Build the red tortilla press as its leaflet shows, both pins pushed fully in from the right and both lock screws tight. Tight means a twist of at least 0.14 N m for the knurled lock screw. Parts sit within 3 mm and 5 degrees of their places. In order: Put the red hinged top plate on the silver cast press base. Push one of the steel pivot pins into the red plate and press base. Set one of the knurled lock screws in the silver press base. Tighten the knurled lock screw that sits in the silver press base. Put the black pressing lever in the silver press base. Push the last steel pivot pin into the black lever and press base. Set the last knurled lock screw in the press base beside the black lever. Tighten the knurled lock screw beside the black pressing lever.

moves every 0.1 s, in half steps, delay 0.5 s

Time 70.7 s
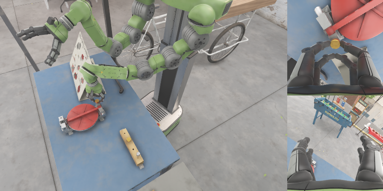C552 R397612396432536436427454551126t518426647i518574647m482574647r482426647e464657465 L440716412500600503400500504020t519518646i518482646m482494642r482506642e512670432

Lt500504500i500496500m500486503r500513503
Lt500501501m500490503r500510503
Lm500494502r500506502e493504495
hold
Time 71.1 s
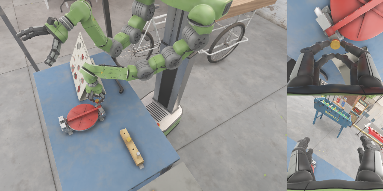C552 R397612396432536436427454551126t518426647i518574647m482574647r482426647e464657465 L440717412500600503400500504024t519520646i518480646m482493642r482508642e512670432

Lm500498501r500502501
L500498500500474500500
L492496499502426500500m500499500r500501500
L487496495502394502500
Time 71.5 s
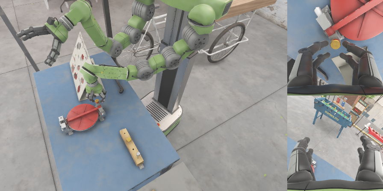C552 R397612396432536436427454551126t518426647i518574647m482574647r482426647e464657465 L440717412500600503400500504034t519525646i518475646m482479645r482521645e512670432

L489496491502384502500
L493498489502384502500
L494496487500384502500
L498498486500384502500
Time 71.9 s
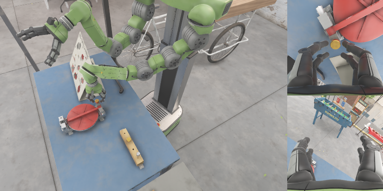C552 R397612396432536436427454551126t518426647i518574647m482574647r482426647e464657465 L439717412500600504401500488034t519525647i518475646m482476647r482524647e512670432

L502496484500384504500
L504496483500384502500
L508498485500382500500
L513498488500384500500
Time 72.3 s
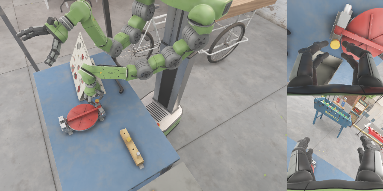C552 R397612396432536436427454551126t518426647i518574647m482574647r482426647e464657465 L436716410496600503445500416034t519525647i518475646m482475647r482525647e511667431

L515500490500384500500
L515498492500384500500
L518498496500384500500
L520498500500382500500
